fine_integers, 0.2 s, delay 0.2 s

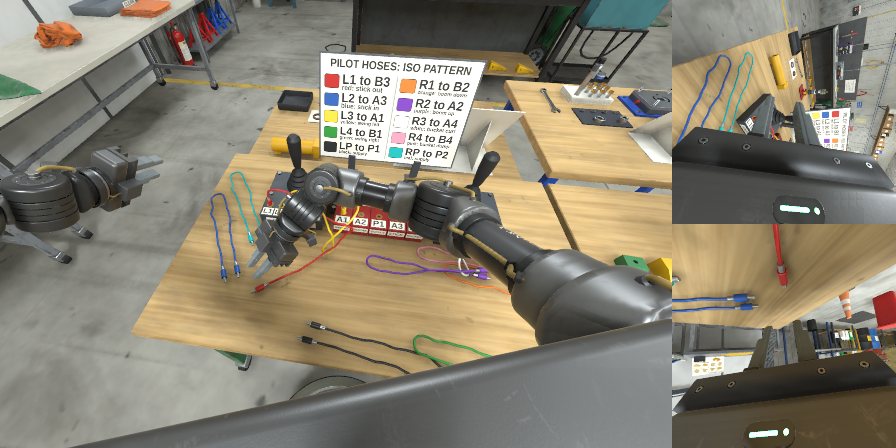R 460 130 100, -23 68 -69, -92 -38 -6, 26. L 635 301 305, 83 -35 -44, 20 -56 81, 27. Base. Head -10 53. Camera 123 -13 692, 59 -11 -80, -18 -98 0
45962,13004,10032,-21093,13715,8406,2648,63498,30103,30490,20426,7717,9918,2710,0,0,0,-1811,9260

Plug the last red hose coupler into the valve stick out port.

45415,12969,6048,-20585,14303,9130,2648,63499,30147,30435,20428,7717,9917,2710,-1,-3,-1,-1815,9259
